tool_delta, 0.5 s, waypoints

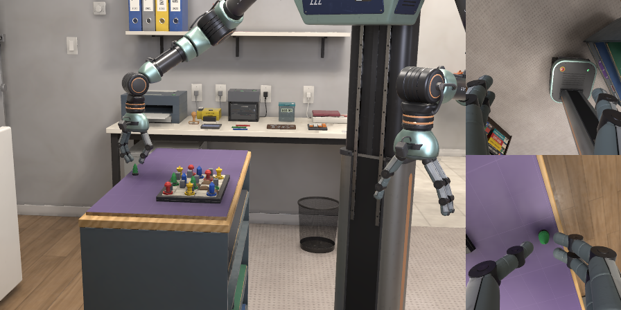R -306 398 1784, -3 100 1, -93 -3 36, 26, tips 0 -22 146, 12 21 147, -12 21 147. L 369 336 1134, 0 100 0, -74 0 67, 126, tips 0 75 145, 12 -74 147, -12 -74 147. Base. Camera 464, 0 21 98, 100 -1 0

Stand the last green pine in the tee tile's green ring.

R499498517500500501490t500505500i500495500m500495500 L500500500 B500500500
